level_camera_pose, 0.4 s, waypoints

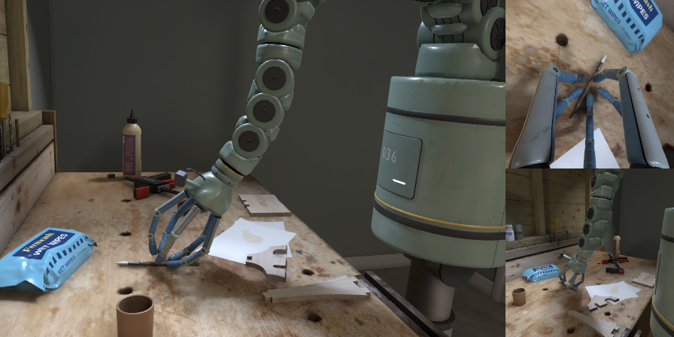R -153 366 773, -55 83 -7, 14 17 98, 31, tips 0 -22 191, 19 -6 190, 13 18 190, -13 17 190, -19 -6 190. Camera 387, 1 22 97, 100 -6 0
R462591443445583493514517598031t500500500i500500500m500500500r500500500l500500500

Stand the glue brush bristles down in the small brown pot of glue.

R463593443445583493514517597013t500510498i487504497m492489497r508490497l512504497
